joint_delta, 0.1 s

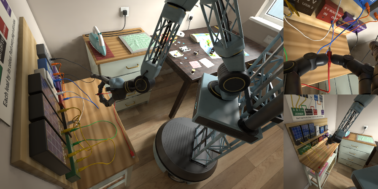R joints -4 34 34 132 -141 50 -165, 683 301 934, 83 15 -54, 49 -65 58, 4, tips 0 -17 158, 30 95 176, 0 10 161, -30 94 177. Torso joints 447. Base. Camera 335 703 1519, 18 -64 -75, -92 -37 10

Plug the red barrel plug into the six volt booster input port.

R460503468522436529500496t500515491i500501500m500478485r500501500 B500500500
